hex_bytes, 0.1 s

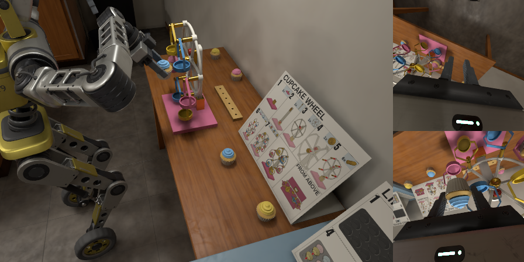R -112 461 773, 61 78 13, -17 -3 99, 58. L -411 396 1106, 30 94 -16, -32 26 91, 24. Base. Camera 768, 0 70 72, 100 0 0

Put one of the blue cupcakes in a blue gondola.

7ED8A17DC7DF7E07B1824800800800800800800C84800800800
